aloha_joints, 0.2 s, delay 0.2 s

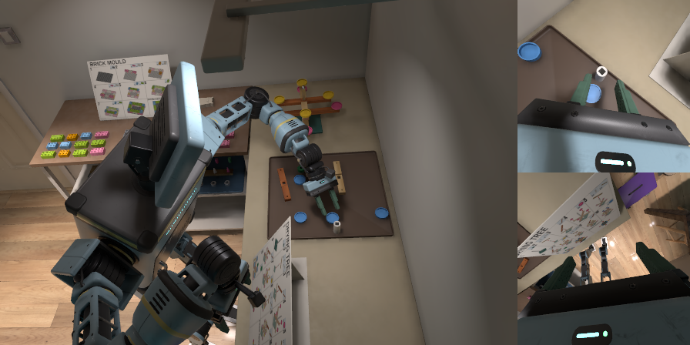R joints 143 42 -87 104 -63 106 -114, 431 -198 403, 0 0 -100, 0 -100 0, 110. L joints 61 77 -54 113 -98 36 -12, 501 332 99, 52 -45 -73, -66 -75 0, 43. Torso joints 429. Base. Camera 727 -471 1274, -35 56 -75, 91 39 -12
[1.059, 1.348, -0.939, 1.980, -1.709, 0.634, -0.202, 0.39, 2.498, 0.741, -1.515, 1.819, -1.100, 1.849, -1.985, 1.00, 0.429, 0.000, 0.000, 0.000]

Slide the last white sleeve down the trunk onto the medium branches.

[1.148, 1.228, -0.981, 1.918, -1.810, 0.684, -0.110, 0.39, 2.500, 0.741, -1.514, 1.819, -1.098, 1.850, -1.985, 1.00, 0.429, 0.000, 0.000, 0.000]
